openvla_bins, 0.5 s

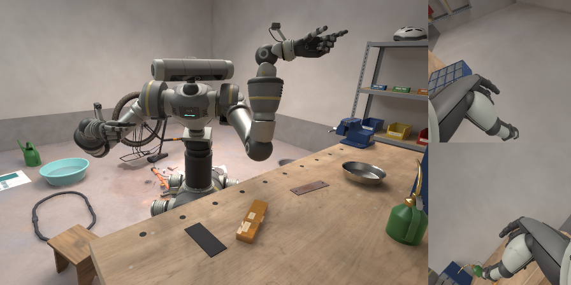R -269 -49 761, 100 -6 -3, -1 27 -96, 42, tips 13 2 104, 13 76 105, 5 37 63, -8 34 55, -18 33 50. L 332 -308 667, 43 -5 -90, -90 7 -43, 46, tips 13 1 104, 13 -79 105, 5 -37 63, -9 -34 56, -18 -33 50. Camera 444, 2 -94 -34

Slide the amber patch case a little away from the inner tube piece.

128 128 128 128 128 128 120 128 131 128 128 126 128 128 128 128 128 128 128 128 128 128 134 130 34 112 176 47 138 128 126 128 128 130 128 128 128 127 128 128 128 128 128 128
